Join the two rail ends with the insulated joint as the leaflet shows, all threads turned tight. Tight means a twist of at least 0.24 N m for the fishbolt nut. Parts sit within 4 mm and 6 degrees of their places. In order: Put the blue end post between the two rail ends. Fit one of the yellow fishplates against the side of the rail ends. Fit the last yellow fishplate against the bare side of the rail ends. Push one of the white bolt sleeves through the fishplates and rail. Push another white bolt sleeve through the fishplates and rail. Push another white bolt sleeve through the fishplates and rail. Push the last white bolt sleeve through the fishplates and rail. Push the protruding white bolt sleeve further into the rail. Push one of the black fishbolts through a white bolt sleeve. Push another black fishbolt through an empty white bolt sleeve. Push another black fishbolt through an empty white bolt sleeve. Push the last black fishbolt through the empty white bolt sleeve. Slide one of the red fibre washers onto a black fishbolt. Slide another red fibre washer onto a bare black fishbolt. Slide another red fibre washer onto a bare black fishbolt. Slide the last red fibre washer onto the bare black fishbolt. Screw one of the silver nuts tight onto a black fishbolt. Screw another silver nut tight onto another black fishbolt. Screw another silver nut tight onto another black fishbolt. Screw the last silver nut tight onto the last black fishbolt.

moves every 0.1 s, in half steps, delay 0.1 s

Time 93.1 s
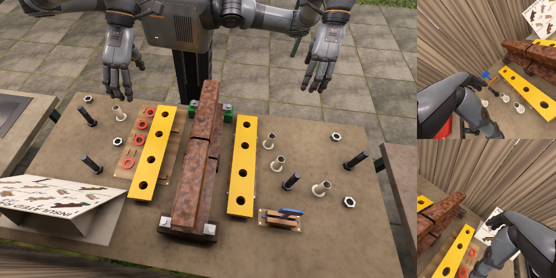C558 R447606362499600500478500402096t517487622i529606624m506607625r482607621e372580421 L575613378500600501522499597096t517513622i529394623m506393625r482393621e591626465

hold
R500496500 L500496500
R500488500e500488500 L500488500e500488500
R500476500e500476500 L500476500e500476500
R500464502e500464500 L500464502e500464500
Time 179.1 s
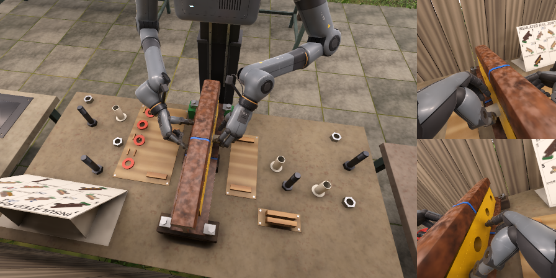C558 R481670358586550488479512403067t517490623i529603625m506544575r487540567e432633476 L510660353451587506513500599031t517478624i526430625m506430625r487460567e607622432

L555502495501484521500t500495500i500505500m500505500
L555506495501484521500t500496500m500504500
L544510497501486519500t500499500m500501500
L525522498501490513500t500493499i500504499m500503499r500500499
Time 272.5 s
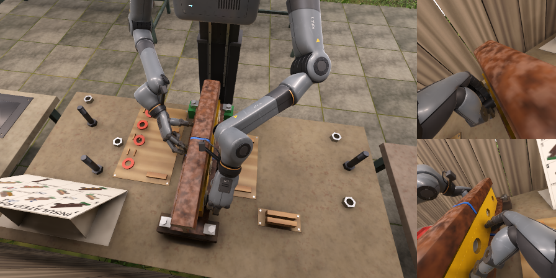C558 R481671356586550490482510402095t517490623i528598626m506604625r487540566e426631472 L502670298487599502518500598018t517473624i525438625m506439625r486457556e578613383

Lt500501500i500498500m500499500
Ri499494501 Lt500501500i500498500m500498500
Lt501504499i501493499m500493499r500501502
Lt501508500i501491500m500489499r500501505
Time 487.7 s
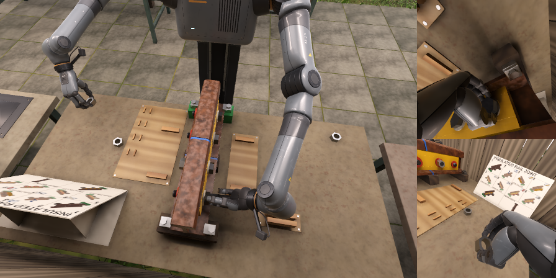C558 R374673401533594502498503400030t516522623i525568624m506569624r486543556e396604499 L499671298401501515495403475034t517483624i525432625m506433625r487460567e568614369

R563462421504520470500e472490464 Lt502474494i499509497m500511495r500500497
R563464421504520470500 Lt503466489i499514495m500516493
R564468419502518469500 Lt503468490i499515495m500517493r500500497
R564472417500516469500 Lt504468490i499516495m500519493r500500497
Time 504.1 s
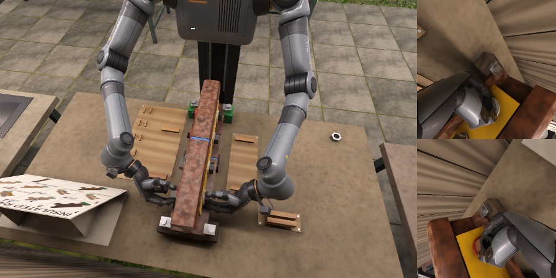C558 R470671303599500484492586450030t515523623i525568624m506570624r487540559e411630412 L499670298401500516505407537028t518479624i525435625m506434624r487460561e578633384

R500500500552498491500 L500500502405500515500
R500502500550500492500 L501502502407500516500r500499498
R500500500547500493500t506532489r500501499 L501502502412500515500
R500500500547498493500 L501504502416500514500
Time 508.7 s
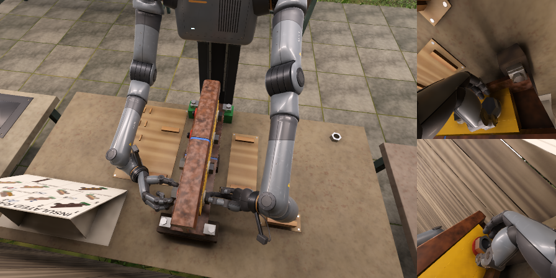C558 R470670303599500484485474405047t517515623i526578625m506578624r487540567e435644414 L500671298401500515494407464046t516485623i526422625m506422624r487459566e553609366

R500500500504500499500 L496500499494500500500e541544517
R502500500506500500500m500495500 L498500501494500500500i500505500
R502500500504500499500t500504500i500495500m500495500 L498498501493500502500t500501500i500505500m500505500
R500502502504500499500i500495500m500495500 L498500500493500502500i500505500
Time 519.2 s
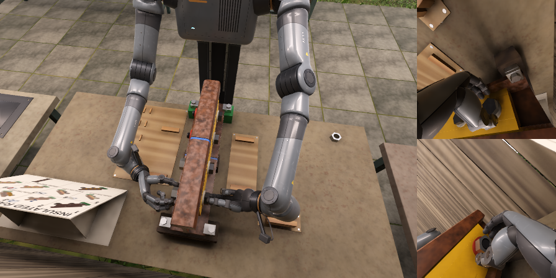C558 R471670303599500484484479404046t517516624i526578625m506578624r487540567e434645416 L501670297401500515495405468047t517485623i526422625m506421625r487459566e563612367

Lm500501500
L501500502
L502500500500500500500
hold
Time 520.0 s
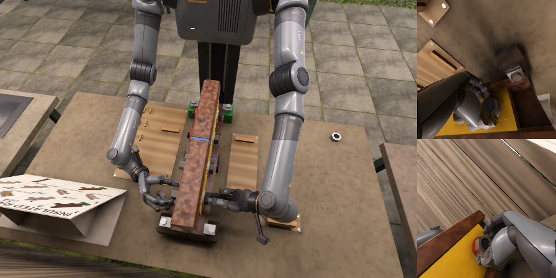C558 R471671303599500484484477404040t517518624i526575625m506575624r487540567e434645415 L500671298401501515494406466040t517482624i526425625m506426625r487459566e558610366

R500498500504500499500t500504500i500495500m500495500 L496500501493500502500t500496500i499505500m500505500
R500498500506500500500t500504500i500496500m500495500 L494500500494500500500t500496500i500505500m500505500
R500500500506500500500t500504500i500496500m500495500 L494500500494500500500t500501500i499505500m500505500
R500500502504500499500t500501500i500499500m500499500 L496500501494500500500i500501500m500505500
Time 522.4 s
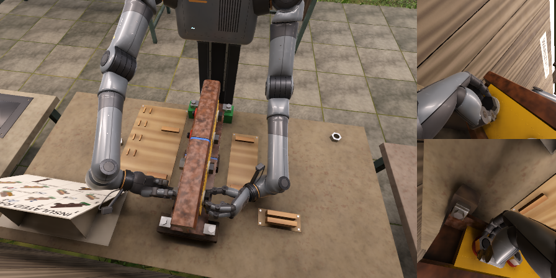C558 R470671303599501485503595530030t516523624i526569624m506570624r486542556e428614389 L499670298401499515514537592029t518477623i525432625m506432625r486458556e562641389

R500502500 L498502500
R500502500500500498500
hold
hold
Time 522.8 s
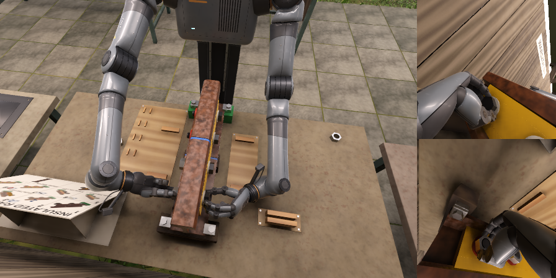C558 R470671303599501485504595531030t516523624i526569624m506570624r486542556e428614389 L499670298401499515514537592029t518477623i525432625m506432625r486458556e562640389

R500502500498500500500t503520495i499491498m500490497 L498504500502500499500t500480495i499509498m500510497
R500502500496500499500t500503500i500498500m500498500 L498502500505500497500t500497500i500502500m500502500
R498502500494500499500t500499500i500501500m500501500 L498502500507500498500t500501500i500499500m500499500
R499502498490500499500t500499500i500501500m500502500 L499504498513500499500t500501500i500499500m500499500
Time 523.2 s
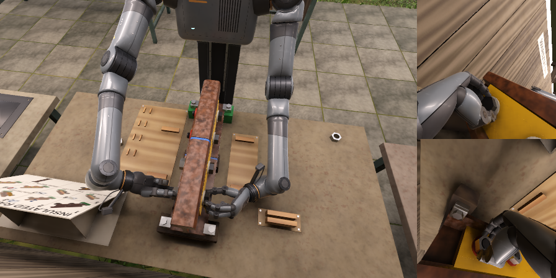C558 R470671303599500485504596528033t516521624i526570625m506570625r486542556e426616390 L499669298401500515514534593032t517479624i525431625m506432625r486458556e563642391

R496500499470500505500t500499500i500502500m500502500 L502504499534500494500t500501500i500498500m500498500
R494498500448500509500t500499500i500503500m500503500e433536559 L505502497558500490500t500502500i500498500m500497500
R493498504435500510500t500493499i501507500m500507500r500499503 L506500500573500488500t500505499i501494499m500493499r500501503
R495498505429500511500m500506500r500498506 L506496500579500489500t499506499i501492499m500492499r500502506e585486505
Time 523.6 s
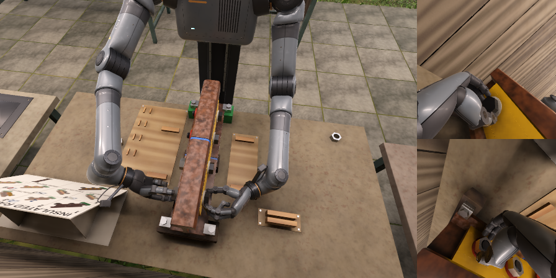C558 R469671303599501485499600502037t516519624i526572625m506573625r486542556e419620397 L499670298401500515515505599036t518481624i526428625m506429625r486458556e568645396

R498498501425502512500t500496500r500498508 L504498499582500488500t499504500i501494500m500494500r500503507e592460480
R500498500425502512500t501500500 L503502497583498488500t499501500r500501506
R502498500421500511500r500500504 L503500497588498487500t500499500r500500504
R501498502417500512500r500500503 L500500500595500485500r500499503
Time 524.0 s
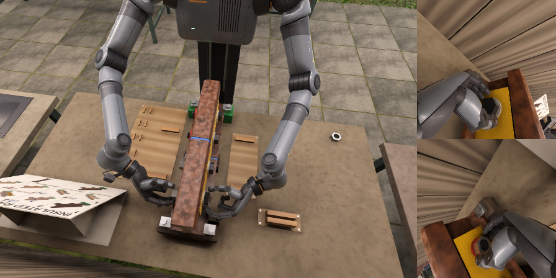C558 R469671303599501485491586450047t517514623i526578625m506578625r487540564e410629410 L500670298401500515513447584048t517486623i526422625m506422625r487460564e585638393

R500498502414502513500t500501500 L500500498597500483500t500499500
R500500502417502512500 L500502498597498485500
R502502500418500512500 L500504502595500485500
R504502499420500513500 L495504503590502486500
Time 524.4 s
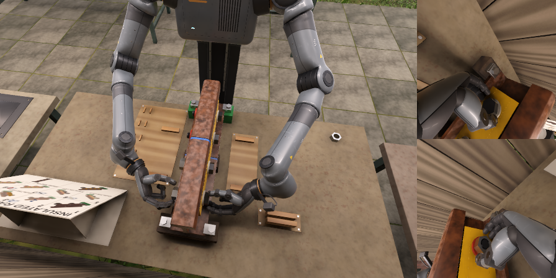C558 R469671303599501485486539409046t517515623i526578625m506578625r487540567e416640420 L501670297401500514504404529046t517485623i526422625m506424624r487459566e586625381

R504502499435502510500 L493500502573500490500m500498500e429452445
R504502501459502506500 L493498502545500495500m500498500
R503498503477500502500 L493496504525502498500m500498500
R503496503483498502500 L493498504519502499500
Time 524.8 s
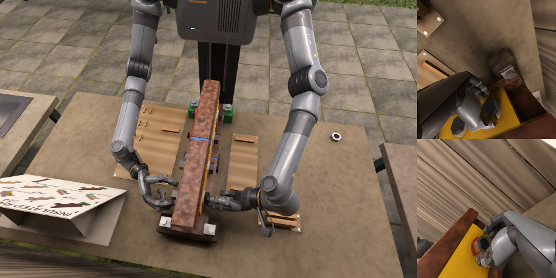C558 R470671303599500484484500401046t517515623i526578625m506578625r487540567e429646420 L501671297401501515496401485047t517485623i526422625m506422624r487459566e574616371

R502498500485498502500 L493498502518500501500
R500502498485500502500 L493500502518500501500
R498502500484500504500 L492494498515500500500e451486490
R500500500484500504500 L494494500515500498500m500499501e443498496
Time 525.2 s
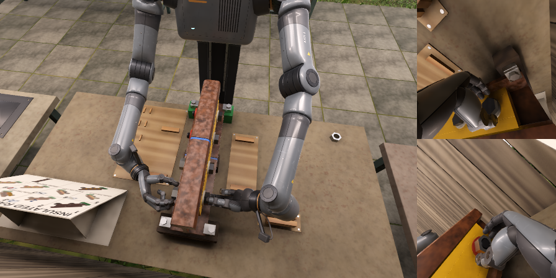C558 R471671303599500484484488402046t517515623i526578625m506578625r487540567e432646418 L501670297401500515495404471047t517485623i526422625m506422624r487459566e565613367

R502498500487500501500 L498502508515500498500e453504505
L499508510m500501500e478504505
Le495500503
hold
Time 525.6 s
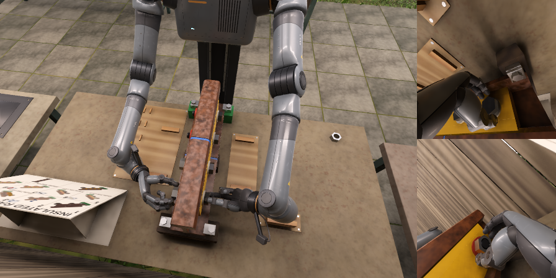C558 R471671303599500484485481403046t517515623i526578625m506578625r487540567e434645416 L500670298401501515494407464047t517485623i526422625m506421625r487459566e557613367

hold
hold
hold
hold
R502498500
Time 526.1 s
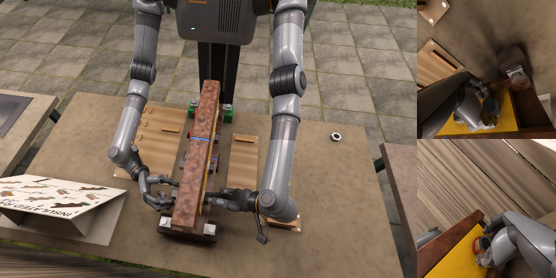C558 R471671303599500484485481403046t517515623i526578625m506578625r487540567e434645416 L500671298401500515494407464047t517485623i526422625m506422625r487459566e557613367

hold
hold
Ri500499500m500499500 Li500501500
R500500500502500500500t500505500i500495500m500494500 L498500500498500500500t500495500i500505500m500505500
R500500500504500499500 L496502499496500501500
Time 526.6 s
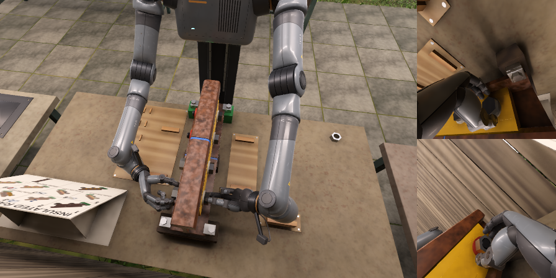C558 R471670303599500484485481403046t517515623i526578625m506578625r487540567e434645416 L500671298401500515494407464047t517485623i526422625m506422625r487459566e556612367

R500500500504500499500i500495500m500494500 L496502499494500500500i499506500m500505500
R500500500506500500500t500504500i500495500m500494500 L496498501494500500500t500496500i499506500m500505500
R500500500506500500500t500504500i500495500m500499500 L495500503494500500500t500502500i499506500m500505500
R501500502504500499500i500495500 L495500503493500502500i500503500m500505500
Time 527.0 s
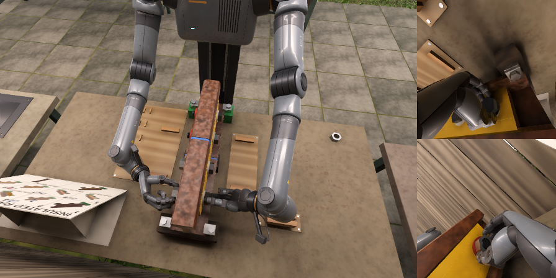C558 R471670303599500484485485402035t517520623i526572625m506572625r487540567e433646417 L499671298401501515494405468036t517481623i526429625m506428625r487459566e559616369

R501500502504500499500t500501500i500499500m500497499 L496498501493500502500i500500499m500505500
R502500500506500500500t501512497i500494498m500491497r500500499 Lt500499500i500502499m500501500
R502500500506500500500t502524494i499488497m500485495r500500497 L500498500496500501500t501488499i499507499m500505498r500500499
R500500502509500498500t503532489i499484495m500483493 L500498500489500501500t501480497i499511498m500508497r500500497
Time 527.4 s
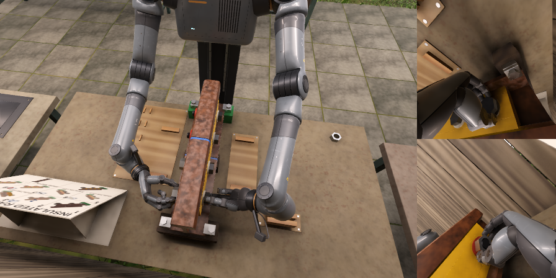C558 R471671303599500484484489402033t517521624i526570625m506571625r487540567e433646418 L499671298401501515495404472036t517483623i526430624m506431625r487459566e562619370

R500500500526500496500t503531490m500483494r500500497e472496513 L500500498470500505500t501483497
R500500500545500493500t504531490i499484496m500482494r500500497 L500498500448500509500t501481496i499510497m500510496r500500497
R500498502558500490500i499484495r500500497 L500498500433500512500t501479495i499510497m500512495r500500497
R500498500567500488500r500500497 L500500500425500512500t502475493i499511496m500514494
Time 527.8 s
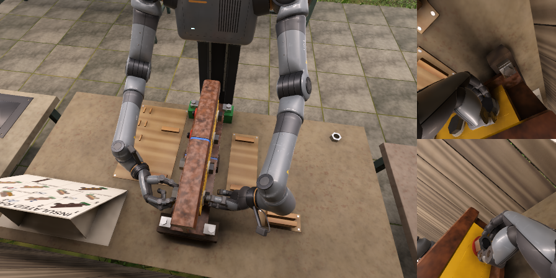C558 R471671303599500485485508402030t515523623i525568624m506570625r487540563e427645420 L499671298401501516498400493031t517480624i525434624m506431625r487459563e569626376

R503500497571500487500t505528491i499485495m500485494r500500497 L499502498420498513500t502472492i499513497m500515494r500500497
R503500497573500488500t505522494i499489497m500489496 L499504498417498516500t503469490i499514495m500515493r500500497
R500500498573500488500r500501497 L500504498419500517500
R500500498571500489500t505525493i499487497m500487496 L500502500422500515500i499514495m500517492r500499497
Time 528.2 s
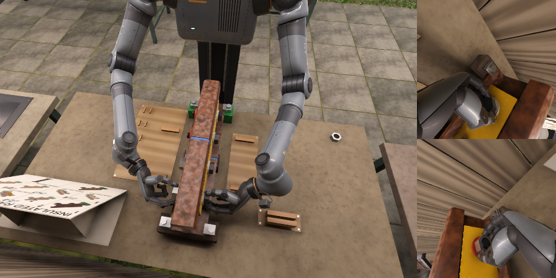C558 R471671303599500485487556418029t515523623i525568624m506569625r487540559e414637419 L498670298401501515506413548030t516478623i525434624m506431625r487459560e577638389

R500500498565500490500t505528491i499485496m500486495 L500502500427500512500t503470491
R500500498556500492500t506532489i499484495m500485494r500501499 L500504500437500511500
R501500496534500494500m500485494r500502499 L500504498463500507500r500499499
R501500496513500497500 L500504498487498503500
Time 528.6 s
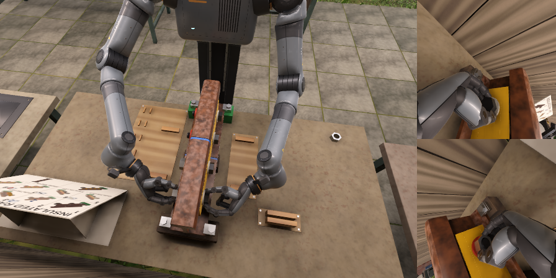C558 R471671303599501485492587452029t515523623i525568624m506568625r487541557e410629411 L498670298401501515513449585030t517479623i525434624m506431625r487458557e575645398

R500500498
hold
R500500498504500499500 L500504498496500501500
R500500498522500495500 L500504498476500504500
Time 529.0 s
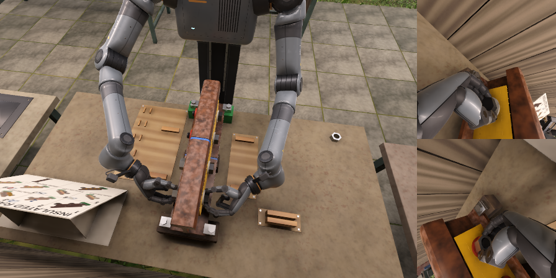C558 R471671303599501485492590457029t515523623i525568624m506568625r486543556e410628410 L498670298401501515513454588030t519479624i525434624m506431625r486458556e574645399

R501502496541500492500 L500502500455500507500t499470490i499514496m500517493
R501502496550500492500 L500502500444500508500
R500502498548500491500t510532489 L500502500446502509500e470502496
R500502498532500496500 L498504501466502506500
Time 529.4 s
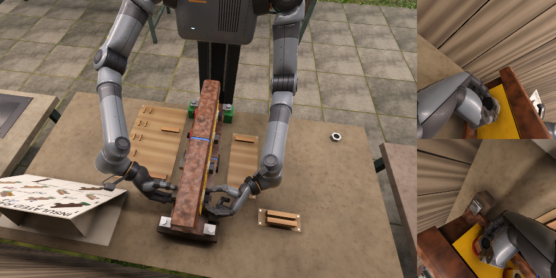C558 R471671303599500485496598480028t512523623i525568624m506568624r486543556e413625405 L498669298401501514514480597030t521479624i525435624m506431625r486458556e570647400

Lt494470490
L500506502496500501500
R501502496502500499500t514532489i499484495m500487495 Lt492471490i499512496
hold
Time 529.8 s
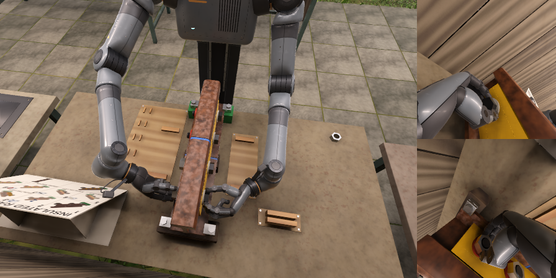C558 R471671303599501485498600493028t511523623i525568624m506567624r486543556e414623402 L498669298401500514514495599029t522478623i525435624m506431625r486458556e568647400

hold
Rt511524494i499488497m500490497 Lt493478494i500509498m500513495
Rt504509499i500496499m500497499 Lt498492498i500503499m500505498
Rt500499500i500501500m500501500 Lt500501500i500499500m500499500
Rt500499500i500501500m500501500 Lt500501500i500499500m500499500
Rt500499500i500502500m500502500 Lt499502500i500498500m500498500
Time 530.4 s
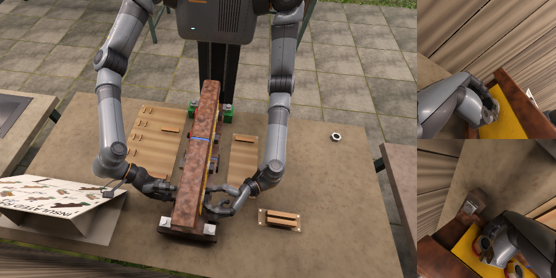C558 R471671303599501485498600493031t511521623i526569624m506568624r486543556e415623401 L498669298401500514514495599031t523480623i525434624m506430625r486458556e568647400

Rt501499500i500503500m500503500 Lt499502500i500498500m500497500
Rt502496500i501506500m500506500r500499502 Lt498504500i501493500m500494500r500501502
Rt505490500i501511500m500512500r500499505 Lt495508500i501487500m500491500r500501505
Rt506490500m500514500r500499505 Lt493508500r500501505
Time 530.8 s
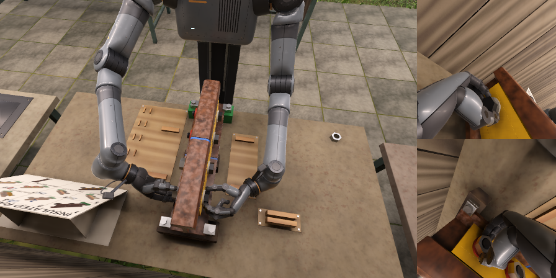C558 R471671303599501485498600494036t511519623i526572624m506570624r486543556e415623401 L498670298401501514514495599038t523483624i526431624m506427625r486458557e568647400

Rt504495500m500515500r500499505 Lt495503500i501493501r500501505
Rm500515500r500499505 Lt498499500i500498500r500501505
Rm500515500r500499505 Lr500501505
Rt500501500m500516501
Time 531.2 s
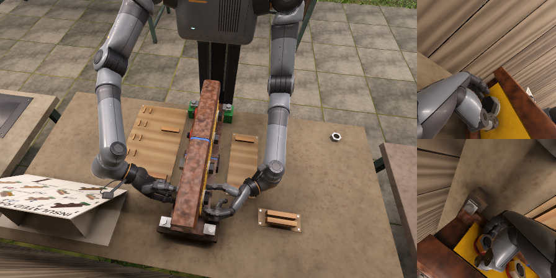C558 R471670303599500485499600494051t516511623i527581624m506576623r487541564e415623401 L498670298401500514514495599052t517488624i527420625m506420625r487460564e568647399

Rm500516501
Rm500517501
Rm500518501
R496512501 L501502496
R485512502m500518501e494496500 L512502495
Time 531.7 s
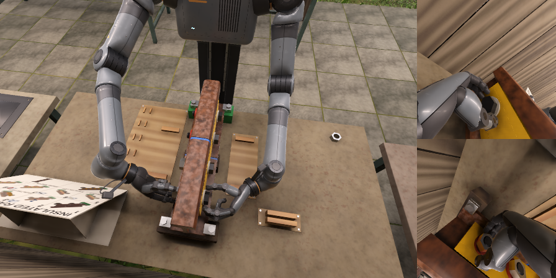C558 R471670303599500485499600494052t517512623i527581624m506579624r487541566e415622401 L498670298401500514514496599051t517487624i527420624m506420625r487460566e568647399

R472514505m500518501 L524502494
R465510510498496501500 L534500496504500499500
R464500513493494504500 L535496501511502499500
R464490520485490511500m500496500 L529492509519502497500
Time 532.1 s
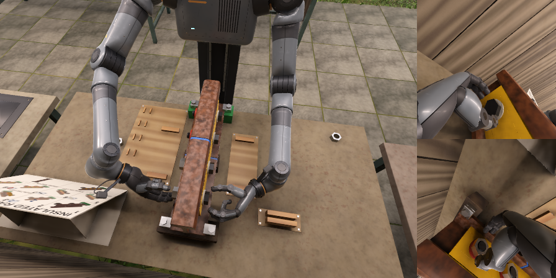C558 R465671304599501486498600493060t517512623i527581624m506595625r487541566e413622402 L504670297401501515514493599051t517487624i527420624m506420625r487460566e570647400

R466484528475482516500m500488500 L522488520532500496500e552500524
R460480537465474522500m500487500 L520482534550500492500
R454476544460470529500 L524478545565500490500
R450472549457468530500 L528474553579498489500
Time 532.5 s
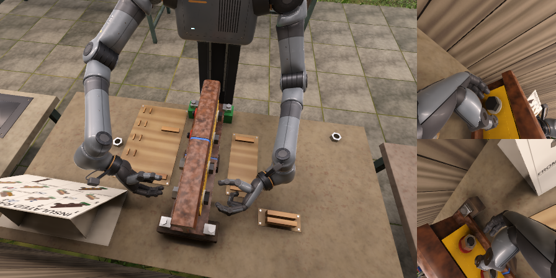C558 R456668311599513499487595472055t517512623i527581624m506584625r487541566e405620408 L509667303401501515514464592051t517487624i527420624m506420625r487460566e581646404

R450472551455466532500 L531474557590498488500
R450474551455466532500 L530478559594500487500
R450478551457466532500 L526484558594500487500
R447484555460468535500e453464562 L522488559594500487500
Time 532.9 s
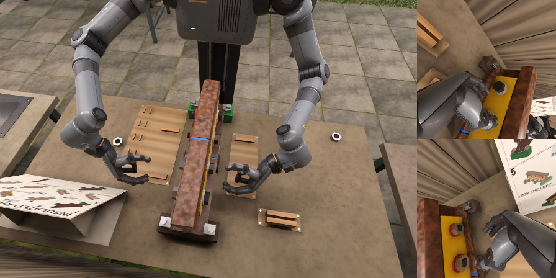C558 R444663324589542516477572434054t517512623i527581624m506582625r487541566e391615423 L516662317401500514506411544051t517487624i527420624m506420625r487460566e600638406

R444490558462470538500 L520492561594502487500
R443498562465472539500 L517498562594502487500
R440508565469474542500 L513502561594502487500
R438518567472478544500 L509508560594502487500
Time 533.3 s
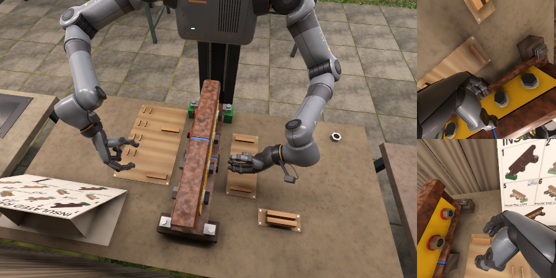C558 R432663335572567518476548415054t517512623i527581624m506582625r487541566e384608434 L519661329401501514497401485051t517487624i527420624m506420625r487460566e603633402

R437526569476484545500 L507512562594502487500
R439538571479488548500 L505518563594502487500
R441546570483492549500 L501518562590502488500e489492479
R441552570486496548500 L498520557583500490500e499478473
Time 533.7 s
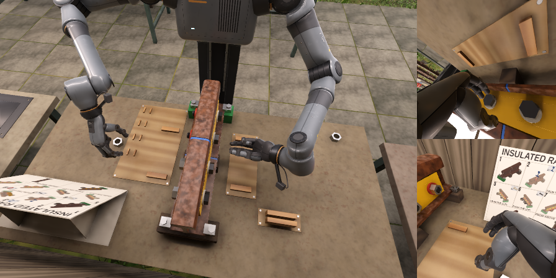C558 R415671351538592509473520406054t517512623i527581624m506582625r487541566e379595454 L521665344401501515487440421051t517487624i527420624m506420625r487460566e602630397

R442554566488498547500 L498520547572500492500e498480477
R448550559489498543500 L495520534553500493500e489498485
R454544550491498537500 L490516524536500497500
R468532535493500527500 L481512516521500499500
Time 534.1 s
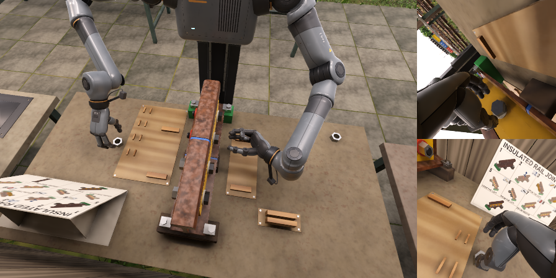C558 R404681363510599502471505404054t517512623i527581624m506582625r487541566e379594462 L520669352401501515485475404051t517487624i527420624m506420625r487460566e601628394

R480520522496500517500 L477510511511502499500
R489508510 L484506504
L494502499500500500500
hold
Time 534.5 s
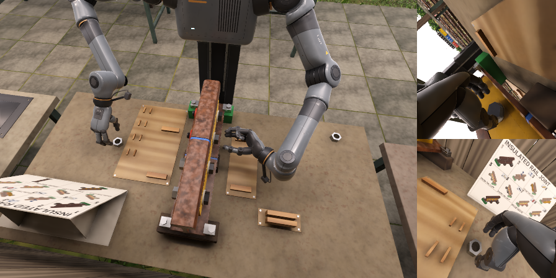C558 R400685367500600500471500404054t517512623i527581624m506582625r487541566e381597468 L516671353401500516484483403051t517487624i527420624m506420625r487460566e598630393

hold
hold
hold
R500510498t500504500i500495500m500495499 L496498501493500502500t500498500i500501500m500502499
R502522499 L491498502485500502500t500493499i500503500m500504499r500500499
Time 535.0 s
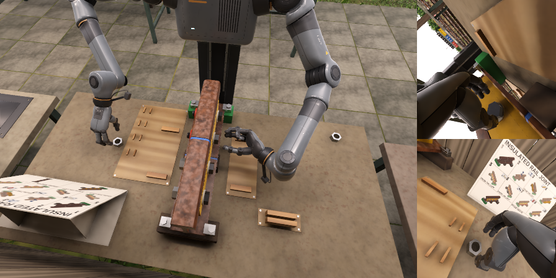C558 R400685367500600500471500404054t517512623i527581624m506582625r487541566e380597468 L516671353401500516485482403051t517487624i527420624m506420625r487460566e598630393

R505536497500502500500t500504500m500495500 L487496503474498504500t500498500i500501500m500501500r500500501
R505544497t500504500i500496500m500496500 L483496504470498505500t500494500i500503500m500503500r500500499
R505538497t500504500i500496500m500496500 L476498504476500504500t500502500i500500501m500499500r500500501
R504528501i500496500m500495500 L472498505487500503500t500502500i500500501
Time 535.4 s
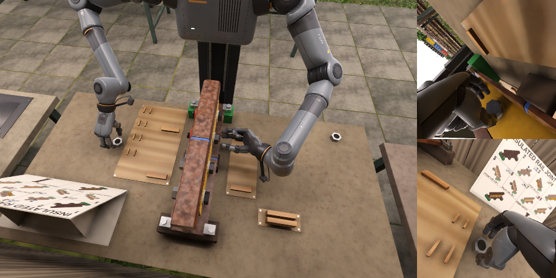C558 R401693367500600500470500404043t517517623i526575624m506576624r487541566e382604467 L513670354401500515486464408043t517482623i526422624m506423624r487460566e601630395

R502514499t500504500i500496500m500496500 L474498506i500499500
Rt500504500i500496500m500496500 L481500503
Ri500496500m500496500 L489500501
Rt500500501i500501500m500496500 L496500501
